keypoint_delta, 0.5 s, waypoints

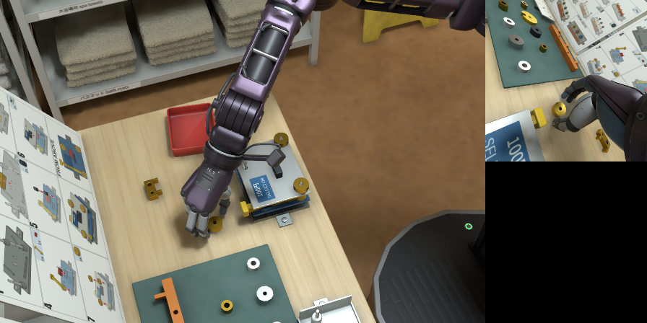R -82 1053 637, 0 100 -1, -61 -1 -79, 39, tips 13 13 104, 20 65 105, 5 65 105, -8 34 55, -18 33 50. Base. Camera 1923, -2 81 58, 100 3 0

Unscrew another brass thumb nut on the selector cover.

R517428519504500497494500505t500500500i500500500m500501500r500500500l500500501 B500500500
